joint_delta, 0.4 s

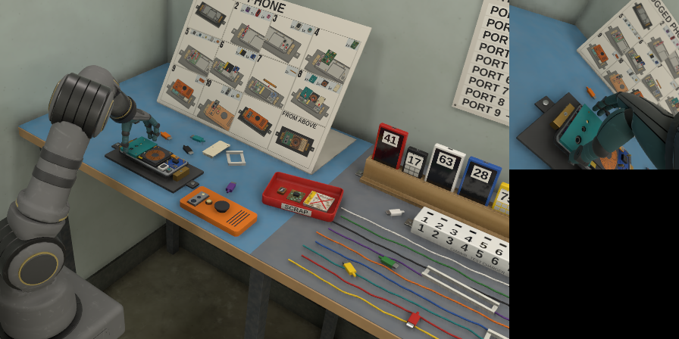R joints 16 26 54 103 -65 44 74, 514 199 46, 1 -1 -100, 100 -3 1, 73, tips 13 -4 104, 18 82 105, 3 82 105. Torso joints 405. Base. Camera -326 -687 804, 69 45 -56, 58 -81 7

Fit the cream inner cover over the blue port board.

R533492535474536524449499t499500500i500500500m500500500 B500500500
